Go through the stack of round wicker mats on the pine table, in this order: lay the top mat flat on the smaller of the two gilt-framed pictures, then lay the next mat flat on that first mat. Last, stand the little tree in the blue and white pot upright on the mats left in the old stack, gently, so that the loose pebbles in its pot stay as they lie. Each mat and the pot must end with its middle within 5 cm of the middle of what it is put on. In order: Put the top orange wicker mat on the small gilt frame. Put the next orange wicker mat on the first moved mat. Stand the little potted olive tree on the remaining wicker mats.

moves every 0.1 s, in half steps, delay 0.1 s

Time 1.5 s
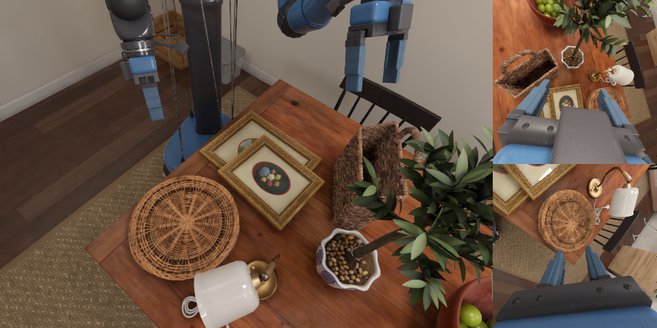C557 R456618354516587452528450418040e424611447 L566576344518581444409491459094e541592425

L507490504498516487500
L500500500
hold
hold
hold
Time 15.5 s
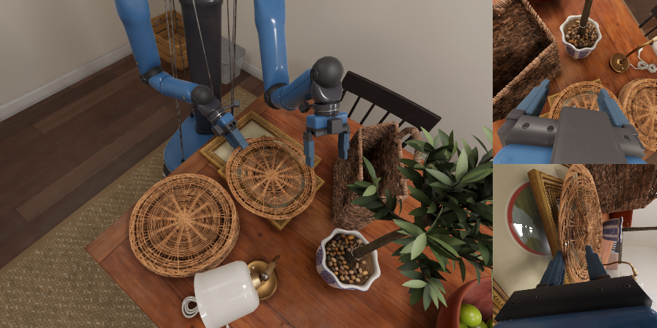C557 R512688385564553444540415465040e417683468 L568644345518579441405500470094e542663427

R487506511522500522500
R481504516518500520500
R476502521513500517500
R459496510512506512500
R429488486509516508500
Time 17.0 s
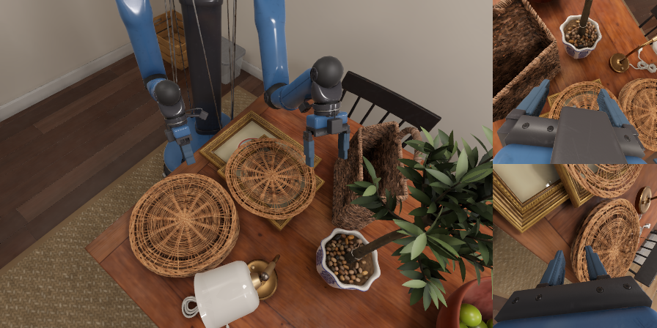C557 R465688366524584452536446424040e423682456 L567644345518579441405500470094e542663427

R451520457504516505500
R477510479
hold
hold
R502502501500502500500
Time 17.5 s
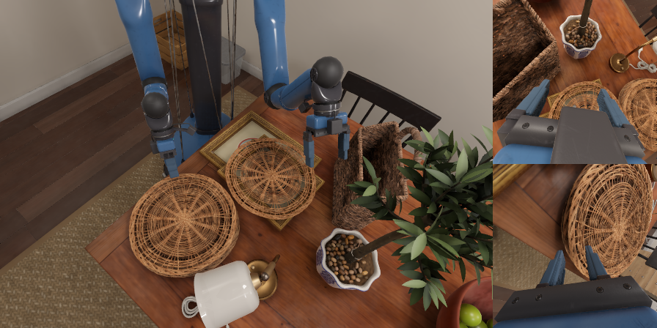C557 R454691357516587453528450418040e423682451 L567644345518579441405500470094e542663427

hold
hold
R500504500
R500508500
R498512499
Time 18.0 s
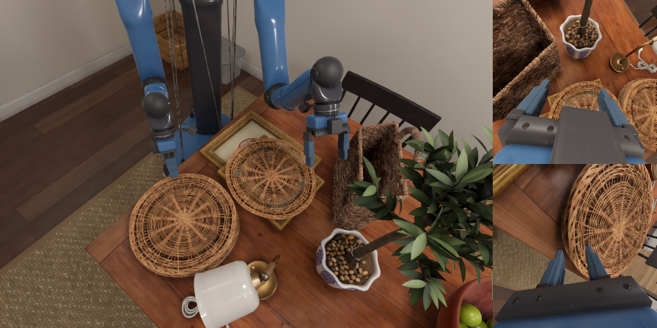C557 R454691357516587453528450418040e423682451 L568644345518579441405500470094e542663427

R498512499
R497512501
R497512501
R498512499
R500510500
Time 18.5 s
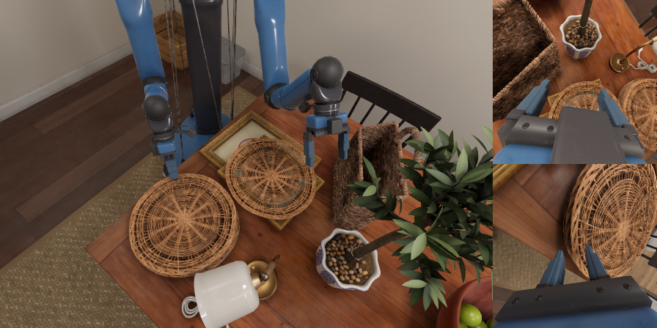C557 R454694357516587453528450418040e422682453 L568644345518579441405500470094e542663427

R500510500
R498512499
R498512499
R500510500
R500510500
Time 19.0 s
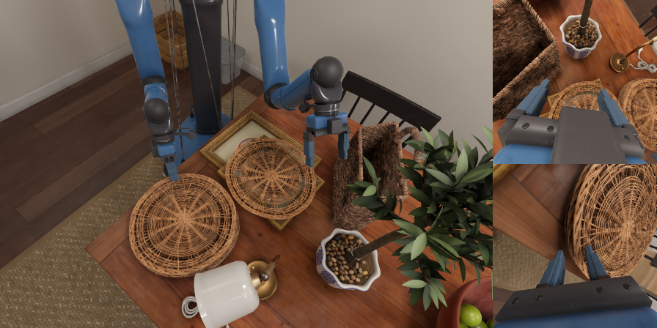C557 R454696357516587453528450418040e422682454 L568644345518579441405500470094e542663427

R500512500
R500512500
R500502500
hold
hold
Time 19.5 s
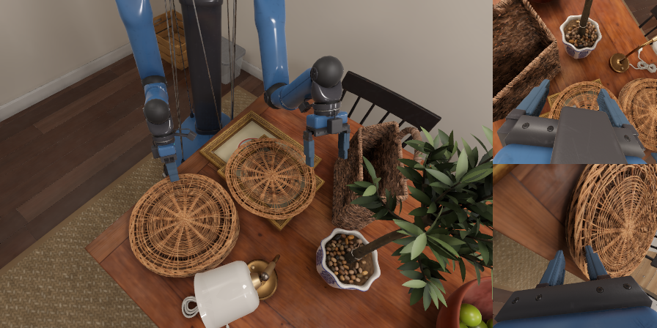C557 R454697357516586452528450418040e422682454 L568644345518579441405500470094e542663427

hold
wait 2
R497504510
R493504519
R491504527497500498500
R489504533494500499500
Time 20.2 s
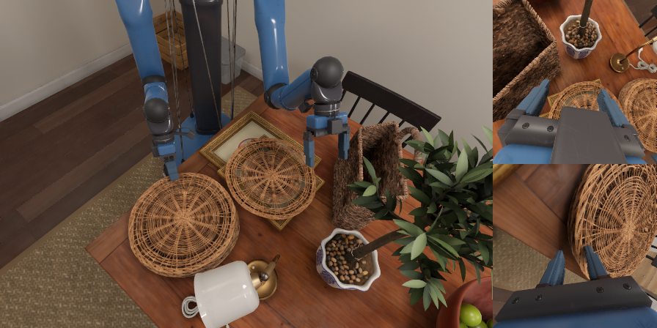C557 R453697359516586452528450418040e421682456 L568644345518579441405500470094e542663427

R487506537492500498500
R488506535489500496500
R490508532486500496500
R491506527483500494500
R495500516477500491500
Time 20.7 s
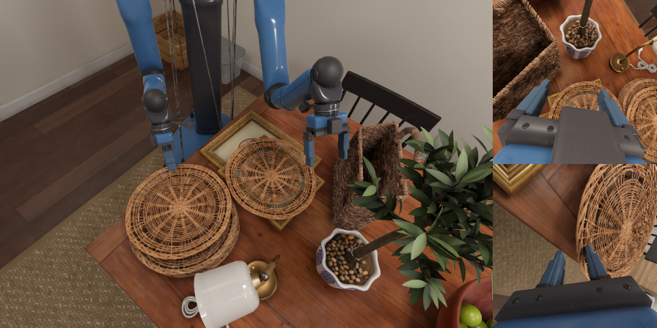C557 R450697368519580444526441424040e416683471 L568644345518579441405500470094e542663427

R498494503469500489500
R501494494465500488500
R504494489465500488500
R507494485465500488500
R505494484465500488500
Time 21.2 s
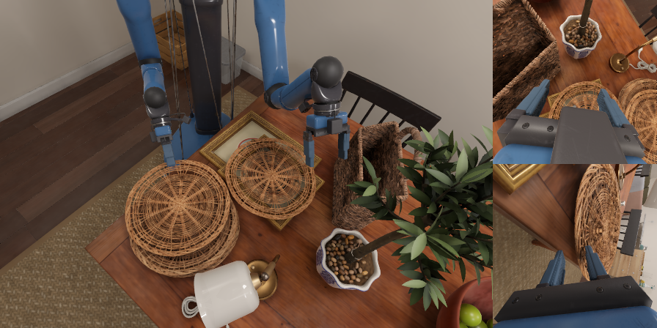C557 R450696368526559424519420444040e411681487 L567644345518579441405500470094e542663427

R504496486467500489500
R504500489471500490500
R503502495483500494500
hold
hold
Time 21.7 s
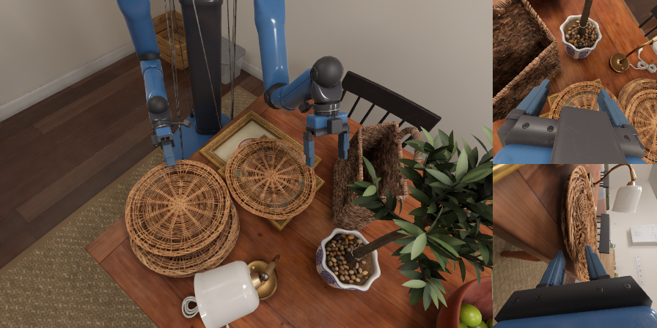C557 R451694365530535411511406467040e409680493 L568644345518579441405500470094e542663427

R500502500500500500460
hold
hold
hold
hold
hold
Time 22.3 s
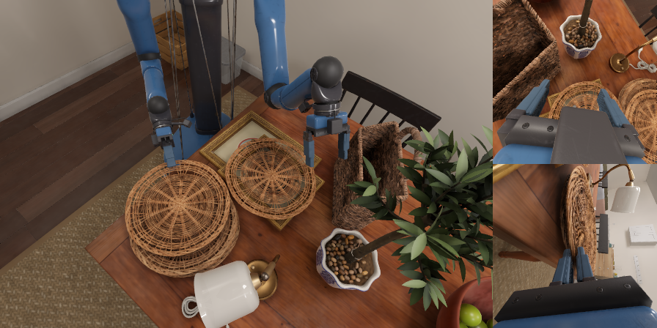C557 R451694365530534411511406467010e409679493 L568644345518579441405500470094e542663427

R500502500500500500500
R500476500495500497500
R500448500489500496500
R500434500485498493500
R506434501485498493500
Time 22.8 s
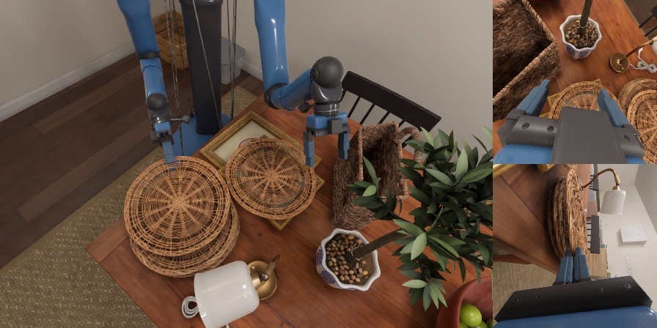C557 R451686365531527409509404475006e409679494 L568644345518579441405500470094e542663427

R520440505484496495500
R538452511488490497500
R565470520492484498500
R590486529495478497500
R603496534497474498500
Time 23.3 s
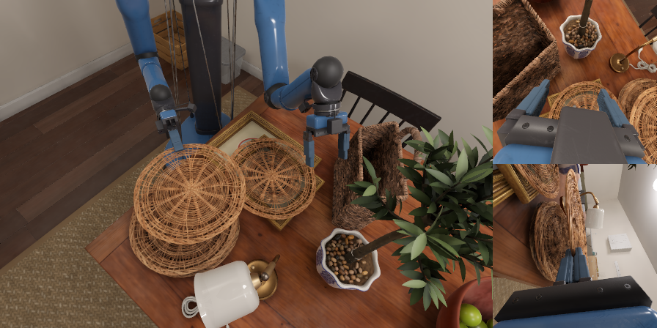C557 R462673368541516410507401485006e407679493 L568644345518579441405500470094e542663427

R609500535498472499500
R609500535500472500500
R608500537500472500500
R610500538498472499500
R607502536498474499500
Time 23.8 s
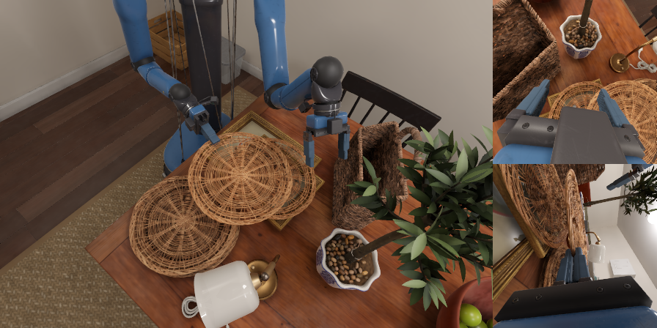C557 R492672378562516423510401488006e404681484 L568644345518579441405500470094e542663427

R593508532502476501500
R573516525503480502500
R546528516504488505500
R524538507506494506500
R509546505506498506500
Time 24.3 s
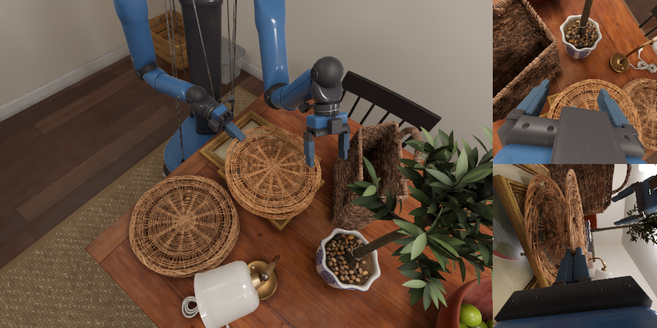C557 R512677385573520435515402487006e410683475 L568644345518579441405500470094e542663427

R503546502506500506500
R500528500504500505500
hold
R500502500
hold
R500502500500500500534
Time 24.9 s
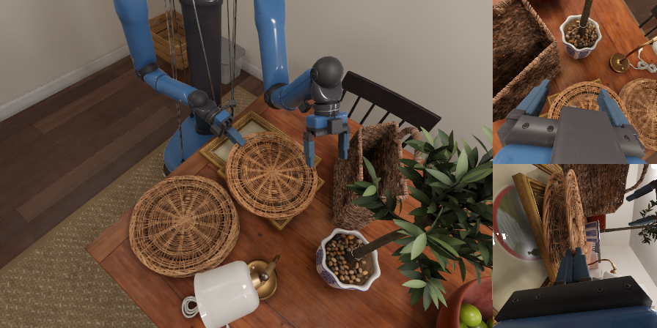C557 R512684385573526436519403483006e410683475 L568644345518579441405500470094e542663427

hold
hold
hold
hold
hold
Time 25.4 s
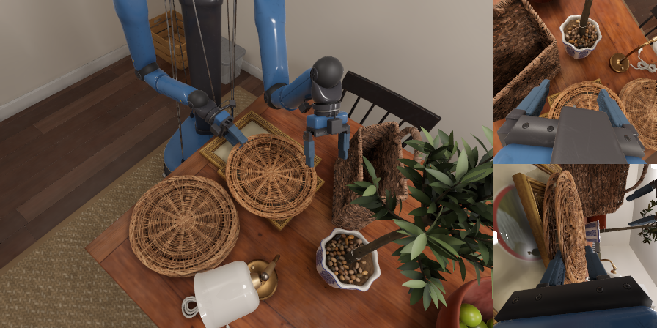C557 R512684385573526437520403483040e410683475 L568644345518579441405500470094e542663427

R500502500502500501500
R500504500510500511500
R500504500519500523500
R499506502523500528500
R499506502524500526500
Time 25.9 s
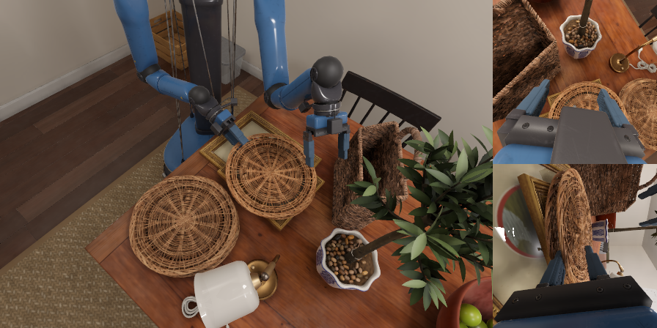C557 R512684385569540440530408474040e413683472 L567644345518579441405500470094e542663427

R498508503524500526500
R494508506523500528500
R489506510522500525500
R485506514520500521500
R477504519516500519500
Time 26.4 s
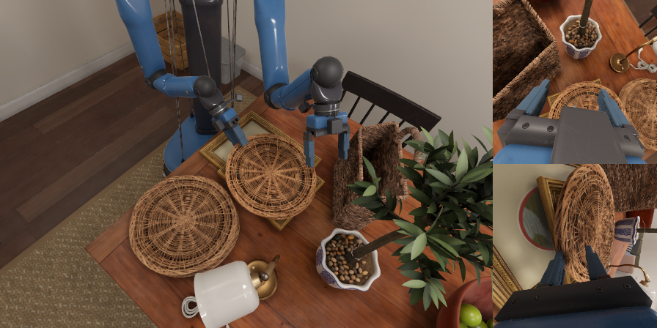C557 R511685387557565450549424458040e423683464 L568644345518579441405500470094e542663427

R469498521512500514500
R451484515507500509500
R431472505
R420470497502504501500
R415476491502512501500
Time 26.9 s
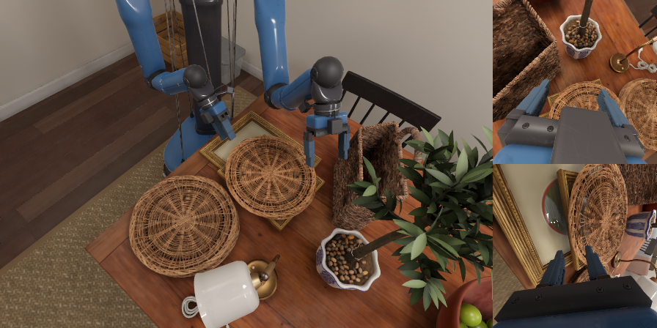C557 R497681390550575456557434451040e422683463 L568644345518579441405500470094e542663427

R406486481503520502500
R401494471505528503500
R397498466506532501500
R395500465506534501500
R395500465505534503500
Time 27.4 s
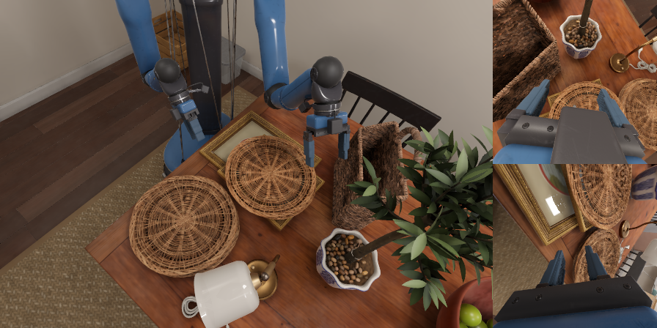C557 R470677384538578450544437436040e418683468 L568644345518579441405500470094e542663427

R394500467505534503500
R394500467505534503500
R395500465505534503500 L498502496500498500500
R394500467507534504500 L491500472497490498500
R394500467507534504500 L487498443494480494500
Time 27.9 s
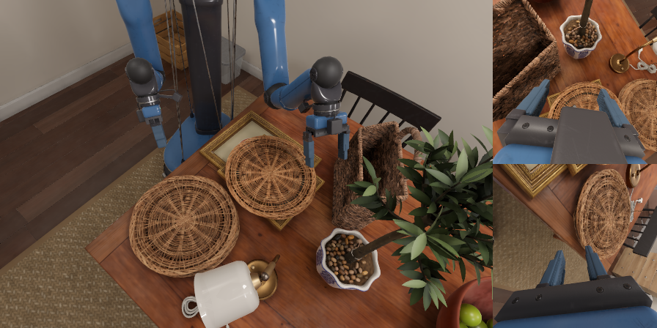C557 R441676375520581446523442422040e418683467 L567644344519579441405500468094e542663426

R394500467505534503500 L495506415492472493500
R392500466505536503500 L506518394490468494500
R393500468505536503500 L513524384488468493500
R393498468505534503500 L520526386486470492500
R393498468505534503500 L518522401486472492500
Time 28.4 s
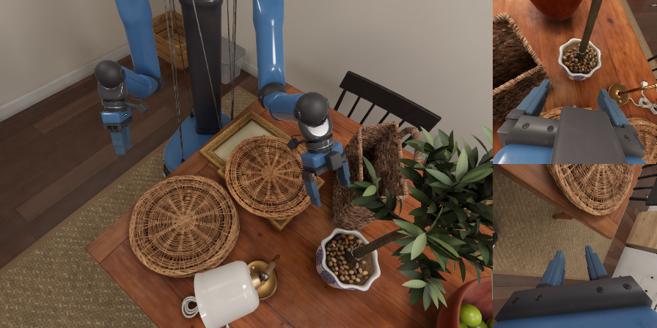C557 R412676367501585447498447415040e417683457 L568648318540572443417501444094e535655416

R401498471505532503500 L512518421487478495500
R439500482503520502500 L508510456492488498500
L504504486
L503500499498500499500
R500500500
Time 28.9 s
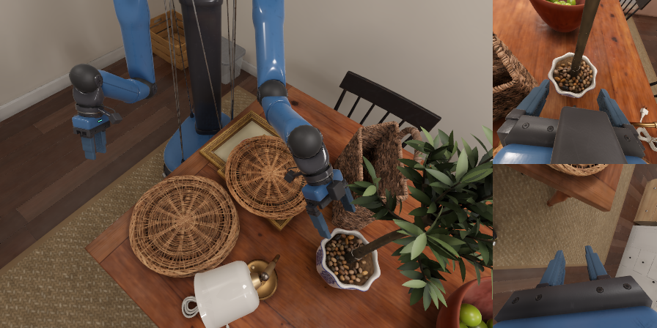C557 R396675362491587451483450415040e413681448 L570651304550567445426500433094e533646408

L504502498498500499472
L518506478494500494500
L535508458489500491500
L543510449487500490500
L543510449487500487500
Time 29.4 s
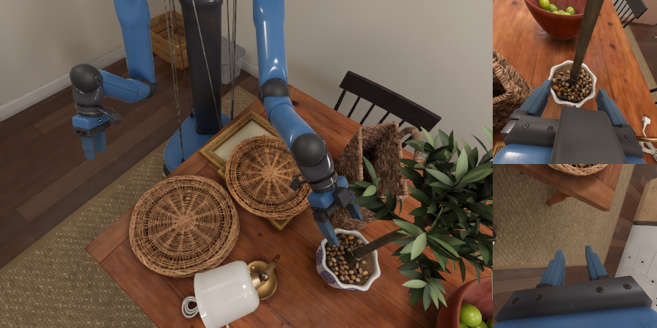C557 R396675362491586451483450415040e413681448 L576651298553561441426500433082e534644407

L539510451487500487500
L536510456489500491500
L532512463492502493500
L527514467496502495500
L524518472497500498500
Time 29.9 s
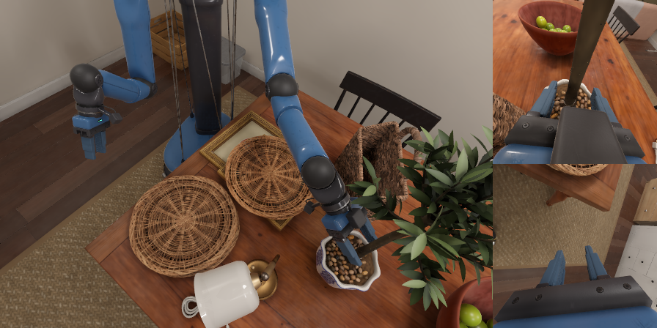C557 R396675361491586451483450415040e413681448 L586654285558551436426500433066e538635402

L521516477
L513512487
hold
hold
hold
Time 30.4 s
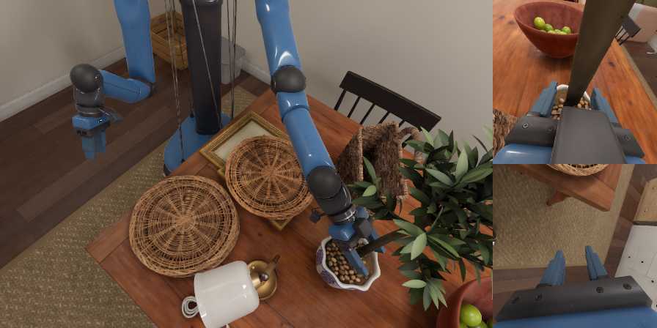C557 R396675362491586451483450415040e413681448 L589657282558550436426500433066e540625398

L498502499500500500460
L499502497500500500460
L501502498500500500460
hold
L500502500500500500460
L500504500500500500460
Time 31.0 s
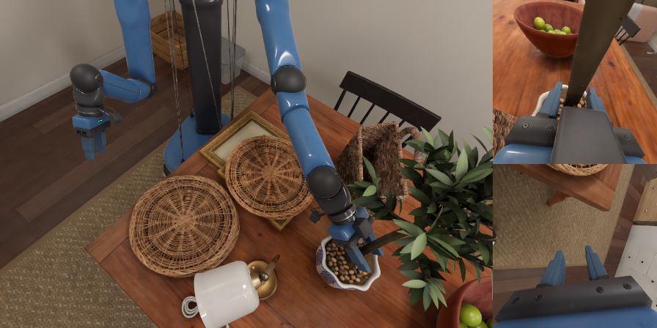C557 R396675362491586451483450415040e413681448 L589657282558550436426500433041e540625398

L498504499500500500466
L498504496
hold
hold
R500504500 L496498495
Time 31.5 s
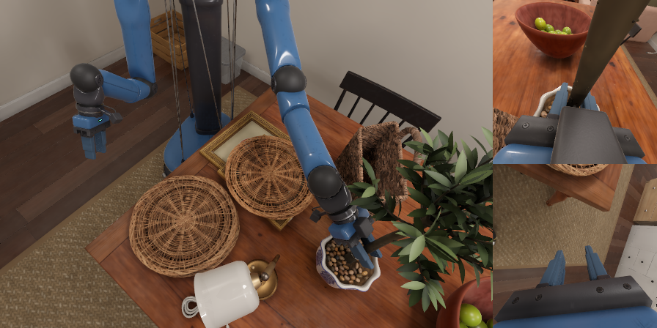C557 R396675362491586451483450415040e413681448 L590656282558550436426500433028e540625398

L496490495
L496470495
L498444496
L497418498
L494408506
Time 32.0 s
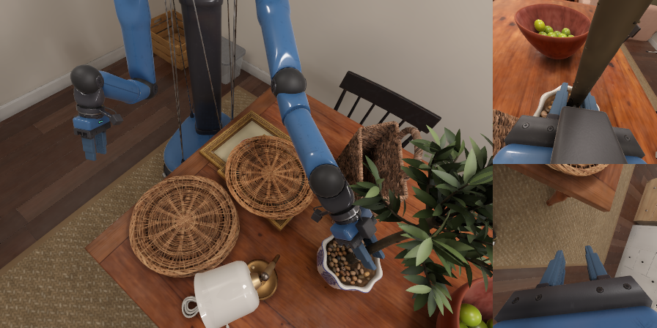C557 R396675361491587451483450415040e413681448 L589651281558551436426501433028e540625398

R496500507 L487418513498502499500
L481434516498504499500
L469452524497506501500
L459464534497506501500
R498500503 L447474545498508499500
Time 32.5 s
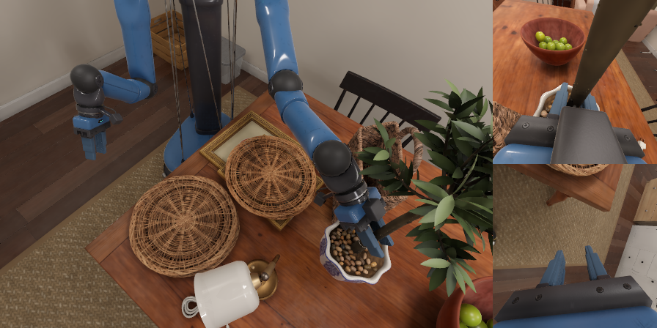C557 R396675361491587451483450415040e413681448 L584636285555551434423500436028e539629399

L435480554498510499500
L427486559498512499500
L426490561498512499500
L426492558498512499500
L426492553498512499500
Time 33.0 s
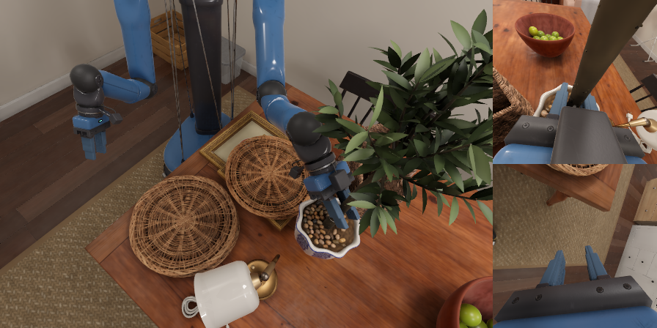C557 R396675361491587451483450415040e413681448 L566634299548550428417500444028e532647409

L423492547500512500500
L421492541500512500500
L420490536497514501500
L418492532497514501500
L415492526498512499500
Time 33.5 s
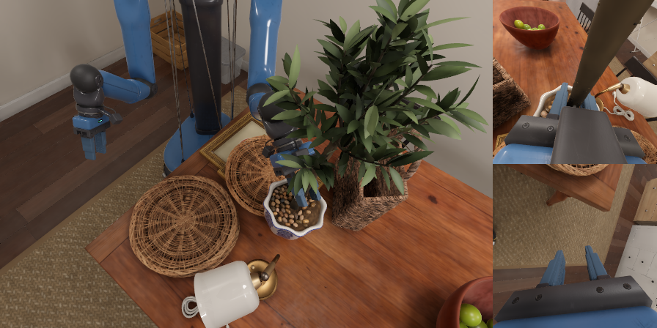C557 R396675361491587451483450415040e413681448 L546634310539550423411500455028e524657417

L413492520498512499500
L413492517500514500500
L410492514500514500500
L409492508498512499500
L409492504497512501500
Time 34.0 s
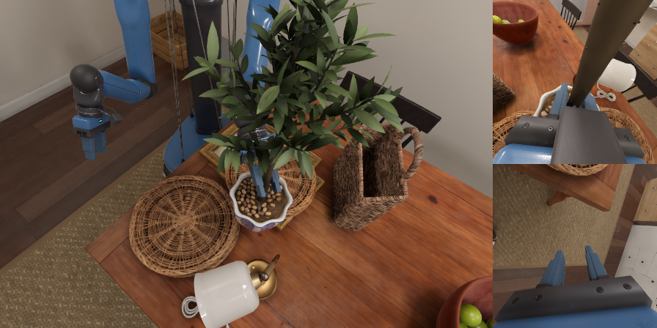C557 R396675361491587451483450415040e413681448 L522634314530550419406501466028e515660421

L409494499499514502500
L408492498500514500500
L406492497500514500500
L406492497500514500500
L406494497500514500500
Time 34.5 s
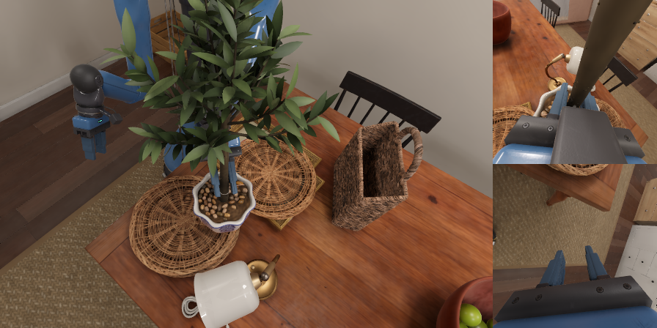C557 R396675361491587451483450415040e413681448 L497634312519550415402500478028e505658421

L408492498500514500500
L412494499500512500500
L417496499500512500500
L430504500500510500500
L451514501500508500500
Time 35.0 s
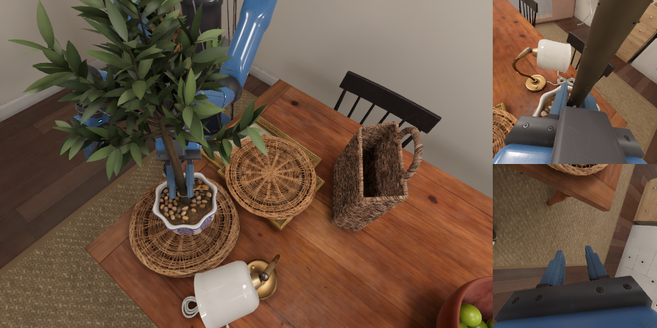C557 R396675361491587451483450415040e413681448 L472635310509550414401500490028e496654420

L472526504
L491536504500502500500
L500536504
L503526507
L500510507
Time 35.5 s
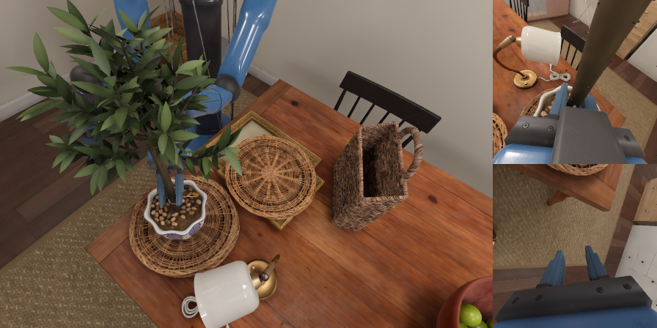C557 R396675361491587451483450415040e413681448 L467645309506550413400500493028e495655423

L500502507
hold
R501500503
hold
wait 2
L500488507
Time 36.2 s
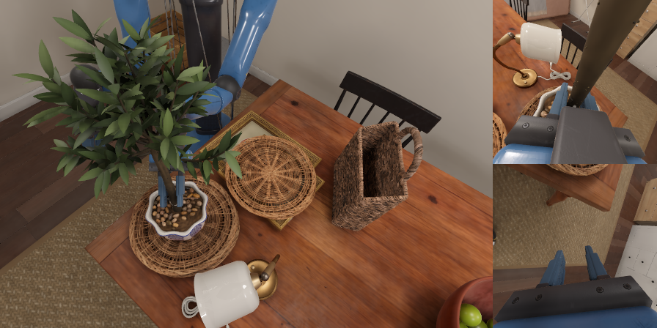C557 R396675361491587451483450415040e413681448 L467647309506550414400500493028e495656424

L499488509
hold
hold
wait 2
L500496504
L500498504
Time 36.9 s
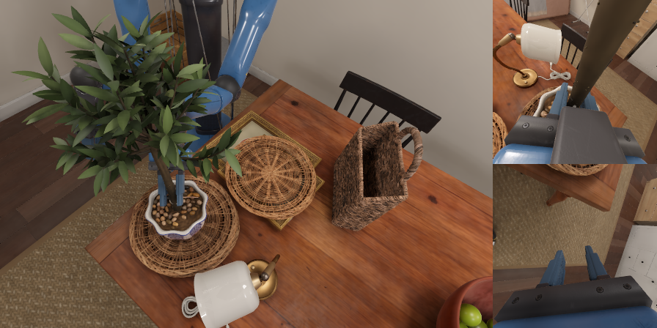C557 R396675361491587451483450415040e413681448 L467646310506550413400500493028e495656424

L501498505
L500498507
L499498506
L500498504
L500498504
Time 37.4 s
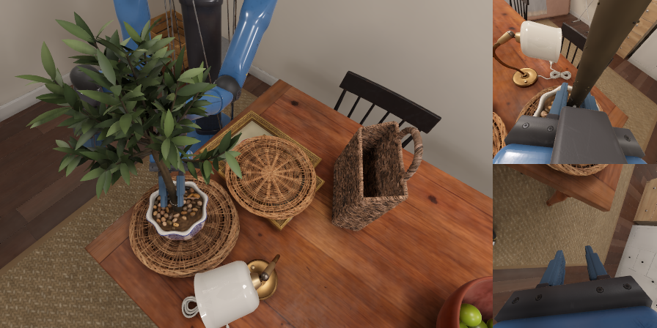C557 R396675361491587451483450415040e413681448 L467648310506550413400500493028e495657424

L500500504
L499502506
L499504506
L500508504
L500496504
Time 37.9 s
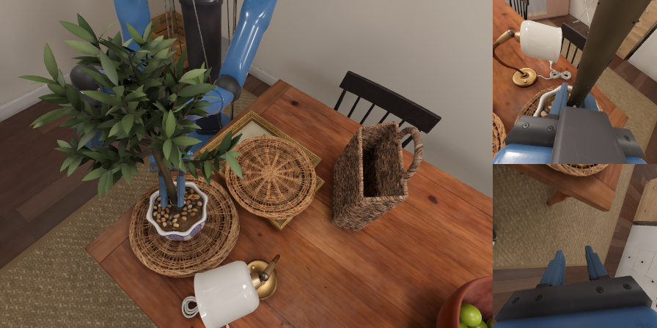C557 R396675361491586451483450415040e413681448 L467648310506549413400500493028e495657425

hold
hold
hold
hold
hold
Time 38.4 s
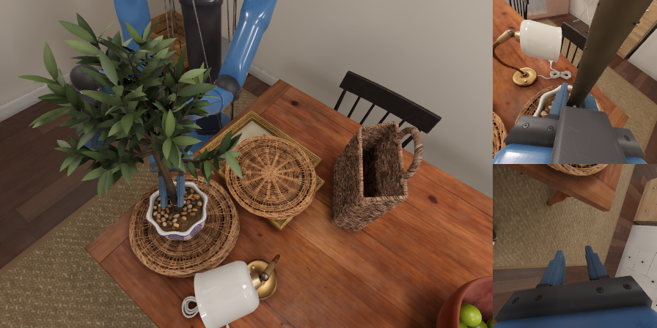C557 R396675361491587451483450415040e413681448 L467648310506550414400500493028e495657424

L500494504
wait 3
L501500503500500500540
L499500502500500500540
L500500504500500500540
L500500504500500500540
L501506503501500498540
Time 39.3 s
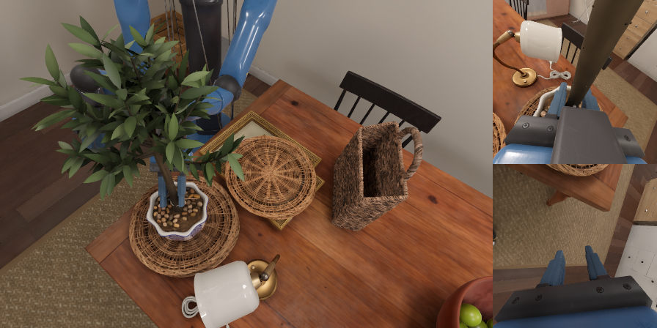C557 R396675361491586451483450415040e413681448 L467647310506549413400499493039e495657424

L500506500501500498540
L500506500500500500527
L500504500
hold
hold
